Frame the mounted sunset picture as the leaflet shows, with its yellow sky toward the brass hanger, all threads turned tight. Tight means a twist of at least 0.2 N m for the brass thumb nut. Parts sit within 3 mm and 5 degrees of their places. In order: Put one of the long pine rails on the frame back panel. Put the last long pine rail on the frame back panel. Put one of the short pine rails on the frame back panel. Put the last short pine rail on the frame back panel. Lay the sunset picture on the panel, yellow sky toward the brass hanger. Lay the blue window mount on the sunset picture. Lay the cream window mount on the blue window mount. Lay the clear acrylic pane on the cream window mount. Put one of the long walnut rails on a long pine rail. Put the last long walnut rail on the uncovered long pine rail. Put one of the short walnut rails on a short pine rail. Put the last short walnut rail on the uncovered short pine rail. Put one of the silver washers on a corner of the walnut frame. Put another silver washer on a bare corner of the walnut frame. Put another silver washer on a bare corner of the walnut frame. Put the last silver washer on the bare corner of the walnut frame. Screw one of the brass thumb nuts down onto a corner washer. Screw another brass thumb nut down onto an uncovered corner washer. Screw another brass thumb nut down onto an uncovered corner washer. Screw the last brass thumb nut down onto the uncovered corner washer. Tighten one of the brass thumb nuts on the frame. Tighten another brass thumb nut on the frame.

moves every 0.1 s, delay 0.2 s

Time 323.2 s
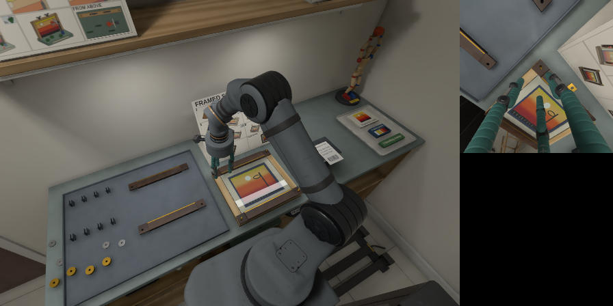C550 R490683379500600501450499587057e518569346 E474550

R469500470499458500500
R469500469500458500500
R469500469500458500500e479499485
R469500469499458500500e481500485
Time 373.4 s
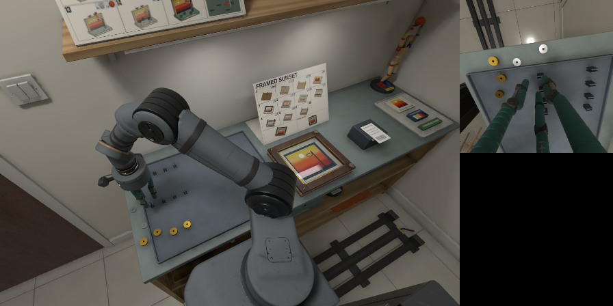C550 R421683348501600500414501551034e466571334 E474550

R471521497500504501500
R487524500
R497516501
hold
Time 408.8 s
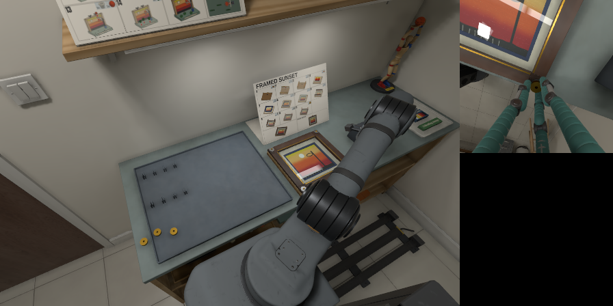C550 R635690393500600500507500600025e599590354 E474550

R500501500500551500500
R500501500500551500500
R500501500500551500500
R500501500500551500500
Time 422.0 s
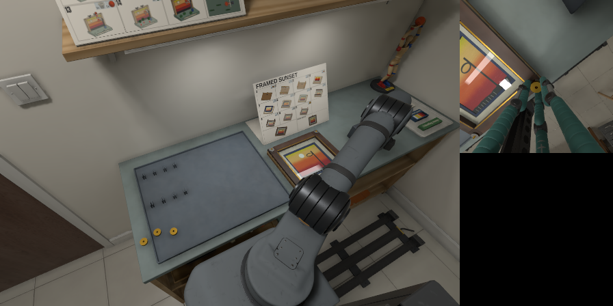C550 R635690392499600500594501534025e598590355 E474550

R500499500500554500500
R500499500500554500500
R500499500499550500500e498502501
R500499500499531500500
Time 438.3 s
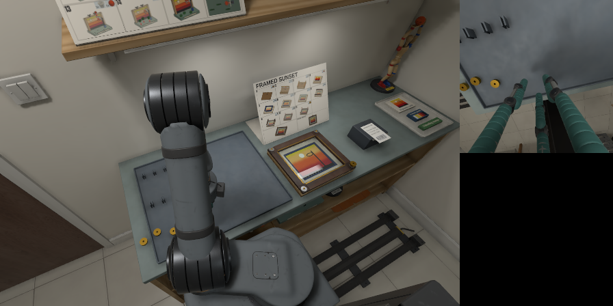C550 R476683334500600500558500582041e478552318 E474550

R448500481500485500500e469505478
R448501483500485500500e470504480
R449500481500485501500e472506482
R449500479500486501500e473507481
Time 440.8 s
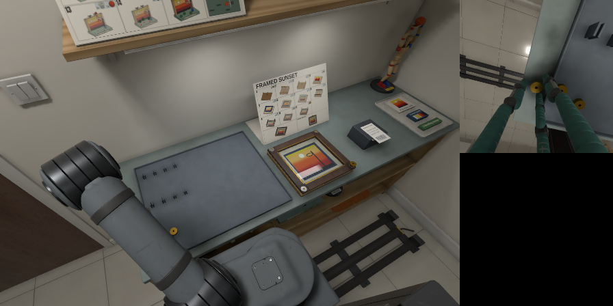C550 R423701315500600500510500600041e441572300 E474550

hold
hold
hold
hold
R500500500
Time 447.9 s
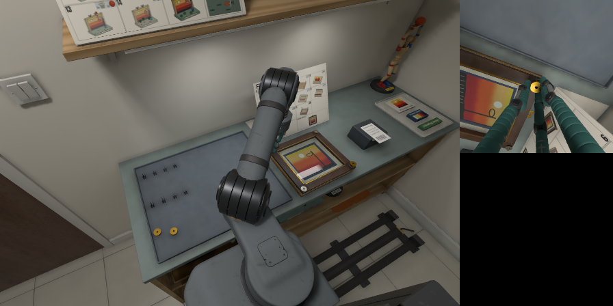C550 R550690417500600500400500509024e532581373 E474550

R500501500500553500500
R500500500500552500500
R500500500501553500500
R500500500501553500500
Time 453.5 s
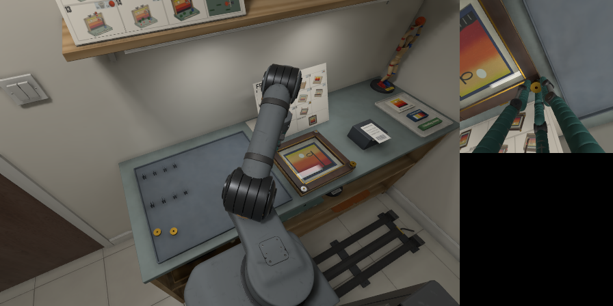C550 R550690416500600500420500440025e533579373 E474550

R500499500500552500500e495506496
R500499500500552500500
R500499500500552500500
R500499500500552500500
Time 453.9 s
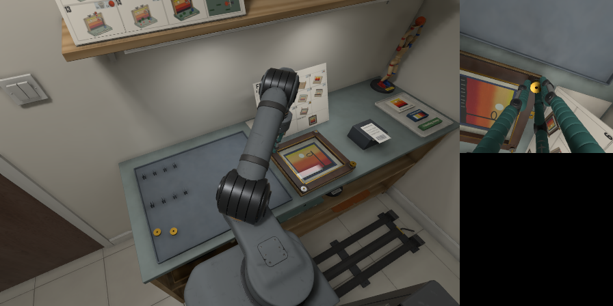C550 R550690416500600500401500515025e532581372 E474550

R500499500500552500500
R500499500500552500500
R500499500500552500500
R500499500500552500500
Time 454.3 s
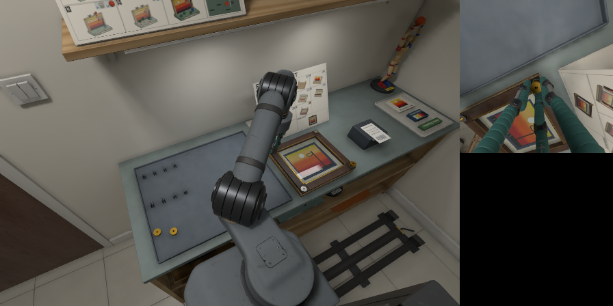C550 R550690416500600500441500581025e531583371 E474550

R500499500500552500500
R500499500500552500500
R500499500500552500500
R500499500500552500500e496508496
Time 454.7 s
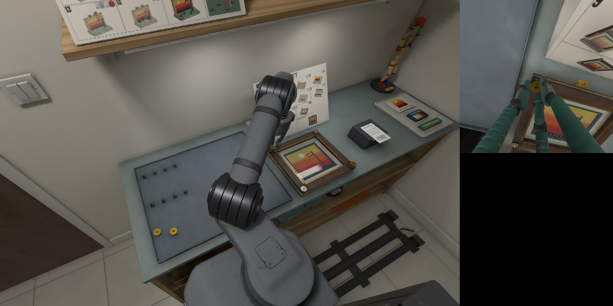C550 R550690416499600500516500599025e530585370 E474550

R500499500500552500500
R500499500500552500500
R500499500500552500500
R500499500500552500500
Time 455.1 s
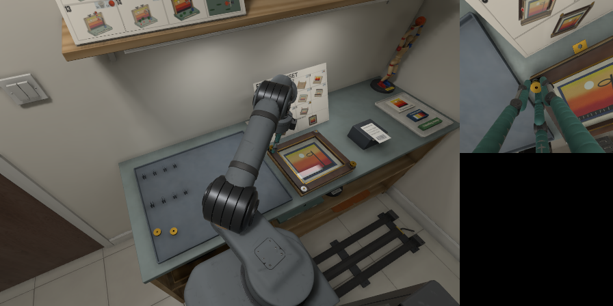C550 R550690416500600500581500558025e529588369 E474550

R500499500500552500500
R500499500500552500500
R500499500500549500500
R500499500500530500500
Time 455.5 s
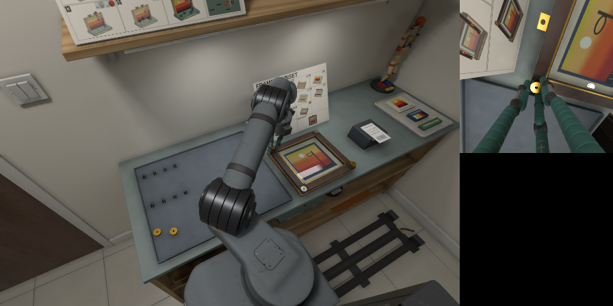C550 R550690416500600500598500483025e527590368 E474550

R500499500500510500500
hold
hold
hold
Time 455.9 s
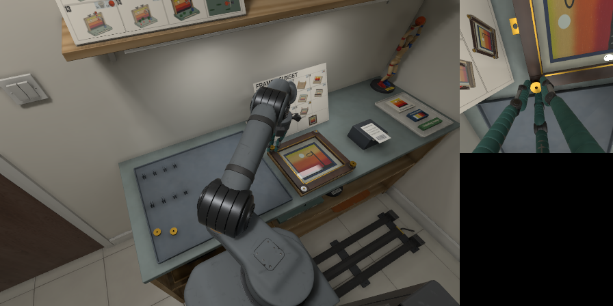C550 R550690416500600500586500448025e527592367 E474550

hold
R500498500
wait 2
R500498500500500500510
R500498500500496500500
R500498500500477500500
R500500499499457500500
R500501499499448500500
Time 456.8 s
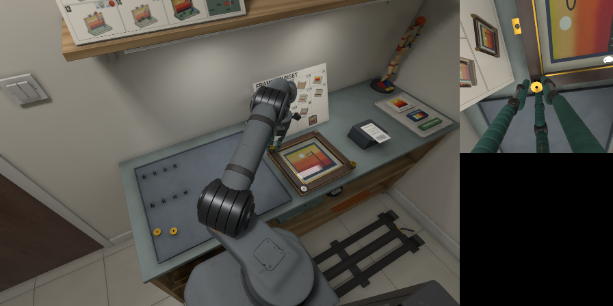C550 R550689417500600501589500455035e527591368 E474550

R500500500500446500500
R500500500500446500500e501497501
R500500500500446500500
R500500500500446500500
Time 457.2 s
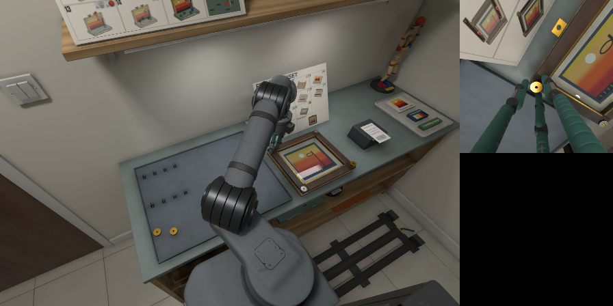C550 R550689416500600500595500530035e528589369 E474550

R500500500500446500500
R500500500500446500500
R500500500500446500500
R500500500500446500500
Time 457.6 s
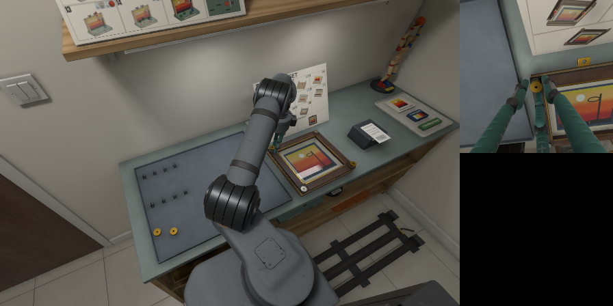C550 R550690417500600500542500591035e528587369 E474550

R500500500500446500500
R500500500500446500500
R500500500499446500500
R500500500499446500500
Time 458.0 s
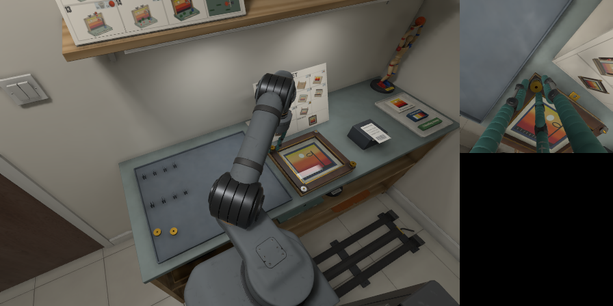C550 R550690416500600500462500593035e530584371 E474550

R500500500500446501500
R500500500500446501500e503498501
R500500500500447500500
R499500500500446500500
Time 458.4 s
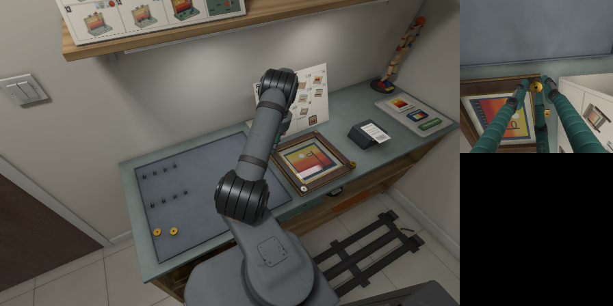C550 R550690416500600500406500535035e531582372 E474550

R500500500500446500500
R501500500500446500500
R500500499500446500500
R500500500500446500500
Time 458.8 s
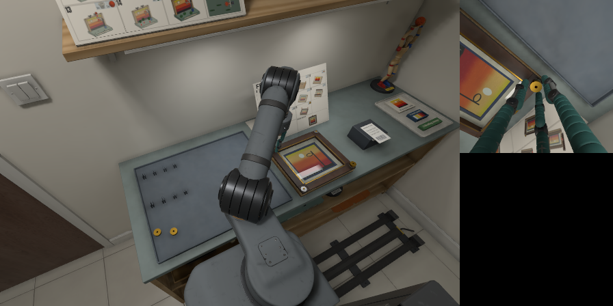C550 R550690417500600500410500456035e532580373 E474550

R500500500500446500500
R500500500500446500500
R500500500500446500500
R500500500500446500500
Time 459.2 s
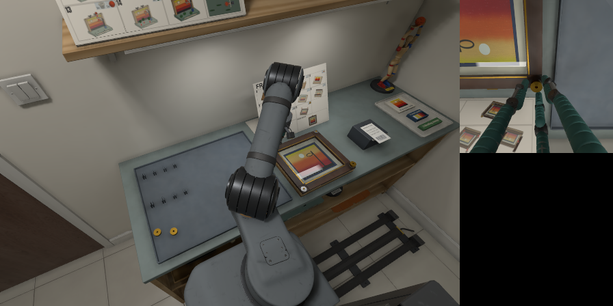C550 R550690416500600500472500404035e534578374 E474550

R500500500500450500487
R500500500500470500500
R500500500500494500500
R500500500500522500500
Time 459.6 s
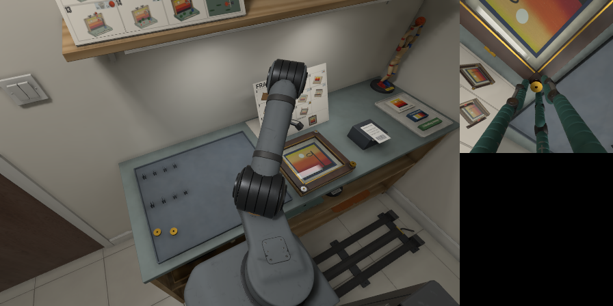C550 R550690416500600500545500411032e536576375 E474550

R500500500500543500500e494505497
R500500500500553500500
R500500500500555500496
R500500500500554500500
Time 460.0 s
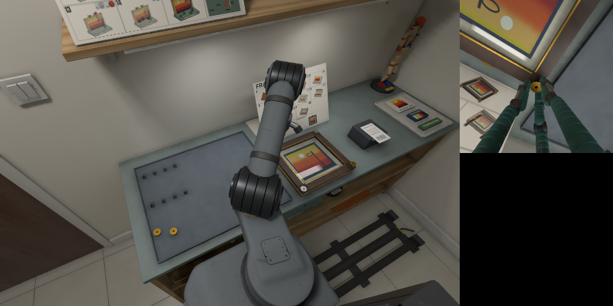C550 R550690416500600500507500400025e535577374 E474550

R500499500500554500500
R500499500500554500500
R500499500500554500500
R500499500500554500500
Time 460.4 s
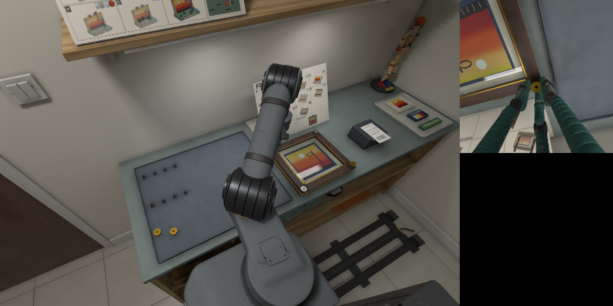C550 R550690416500600500431500428025e533579373 E474550

R500499500500555501500
R500499500500555500500
R500499500500554500500
R500499500501554500500
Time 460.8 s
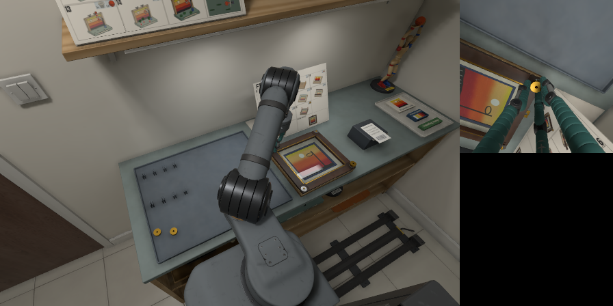C550 R550690416500600500400500502025e532580372 E474550

R500499500501554500500e494507494
R500499500500554500500
R500499500500554500500
R500499500500554500500
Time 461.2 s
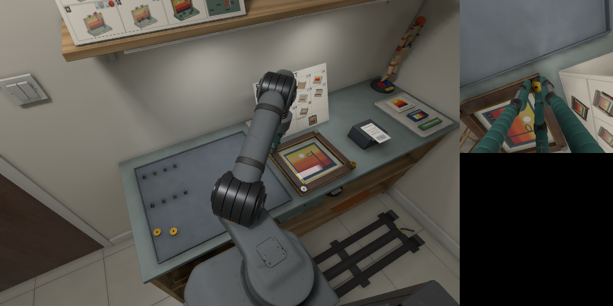C550 R550690416500600500434500575025e531583371 E474550

R500499500500554500500
R500499500500555500500
R500499500500554500500
R500499500500554500500
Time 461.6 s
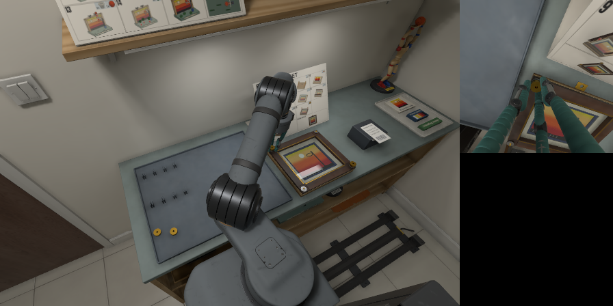C550 R550690416500600500510500600025e529586370 E474550

R500499500500554500500
R500499500500554500500
R500499500500554500500
R500499500500555500500
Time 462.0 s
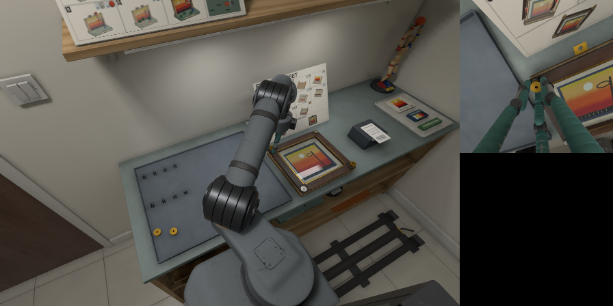C550 R550690416500600500580500560025e528588369 E474550

R500499500500555500500
R500499500500554500500
R500499500500550500500
R500499500500531500500
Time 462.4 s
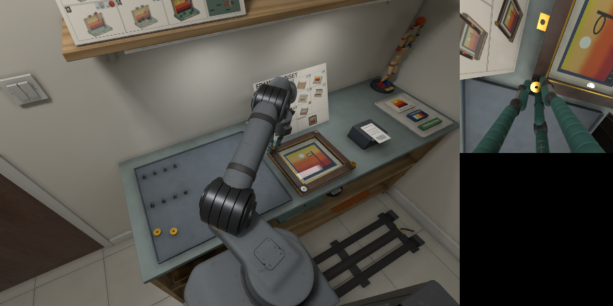C550 R550690416500600500598500482025e527590368 E474550

R500499500500511500500
Re499503499
hold
hold
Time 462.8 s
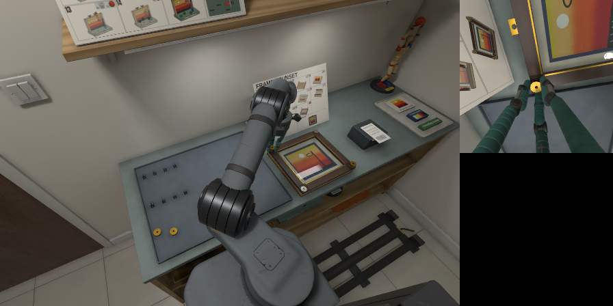C550 R550690416500600500584500446025e527592368 E474550

R500499500500500500510
R500499500500496500500
R500499500500477500500
R500500500500456500500
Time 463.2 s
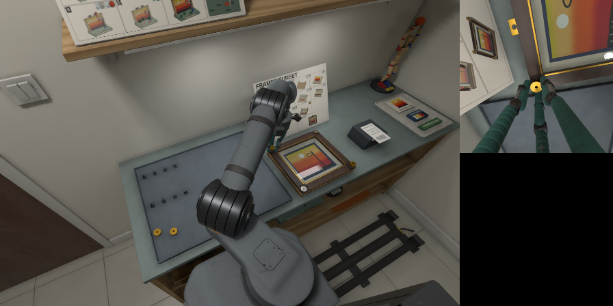C550 R550690417500600500585500447029e527592367 E474550

R500500500500447500500
R500500499500446500500
R500500500500446500500
R500500500500446500500
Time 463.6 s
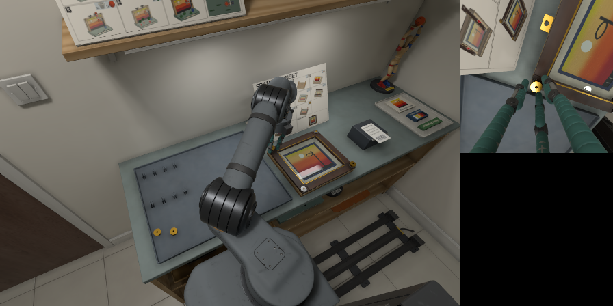C550 R550690417500600500600500509035e527590368 E474550

R500501500500446500500
R500500500500446500500
R500500500500446500500
R500500500500447500500
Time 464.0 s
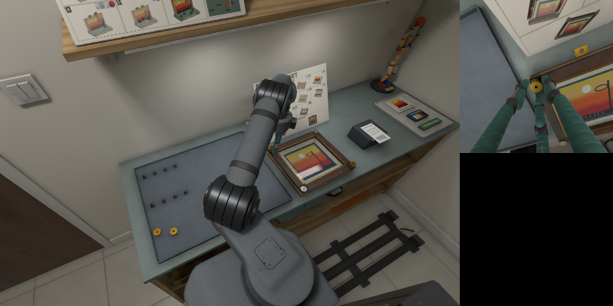C550 R550690417500600500561500579035e528587369 E474550

R500500500500446500500e502498502
R500500500500446500500
R500500500500446500500
R500499500500446500500
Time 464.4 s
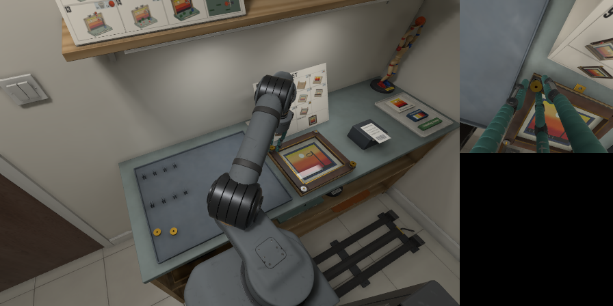C550 R550690416500600500484500599035e529585370 E474550

R500500500500446500500
R500500500500446500500
R500500499499446500500
R500500500499446500500
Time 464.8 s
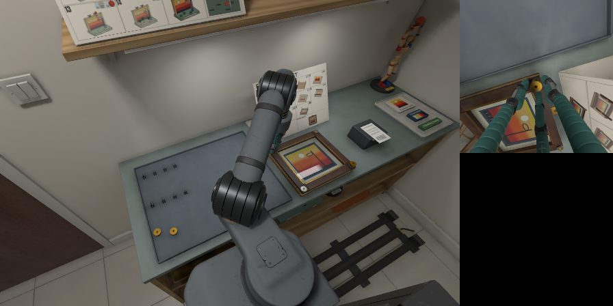C550 R550690417500600500417500555035e531582371 E474550

R500500500500447500500
R500500500500447500500
R500500500500446500500
R500500500500446500500
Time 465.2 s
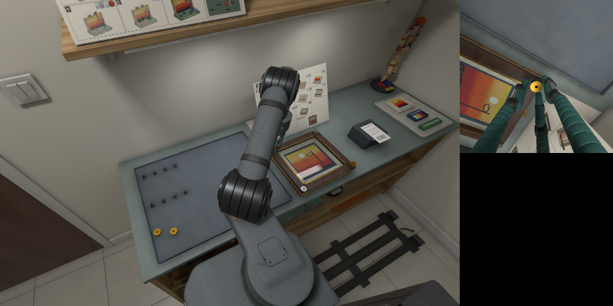C550 R550690416500600500403500477035e532580372 E474550

R500500500499446500500
R500500500499446500500e503499503
R500500500500446500500
R500500500500446500500
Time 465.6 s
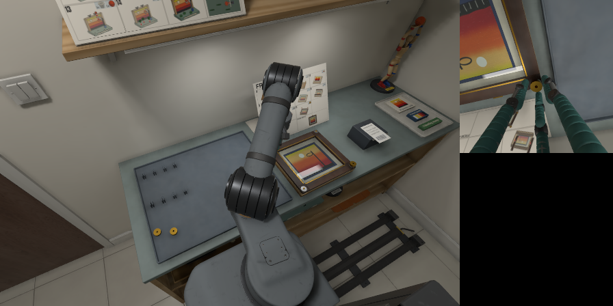C550 R550690417500600500451500413035e534578374 E474550

R501500500500446500500
R501500500500450500487
R500500500500469500500
R499500500500493500500
